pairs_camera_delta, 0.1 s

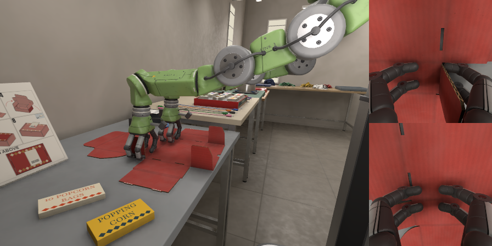R -60 77 885, -3 97 25, -34 23 -91, 28, tips 18 -22 130, 18 22 130, -18 22 131, -18 -22 131. L -148 117 733, -3 96 26, -35 24 -91, 41, tips 18 29 131, 18 -28 129, -18 -28 129, -18 29 131. Base. Camera 300, 2 -97 -25

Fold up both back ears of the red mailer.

R: position x=+4 y=+8 z=+3 rotation rx=+0.1 ry=+0.0 rz=-0.6 grip=+8 thumb thumb_x=+1 thumb_y=-4 thumb_z=+2 index index_x=+0 index_y=+6 index_z=+3 middle middle_x=+0 middle_y=+5 middle_z=+1 ring ring_x=+0 ring_y=-3 ring_z=+1 | L: position x=+1 y=+7 z=+0 rotation rx=-0.3 ry=-0.1 rz=-0.4 grip=+2 thumb thumb_x=+0 thumb_y=+0 thumb_z=+0 index index_x=+0 index_y=-2 index_z=+3 middle middle_x=+0 middle_y=-2 middle_z=+2 ring ring_x=+0 ring_y=+0 ring_z=+0 | base forward=+0 left=+0 turn_left=+0.0
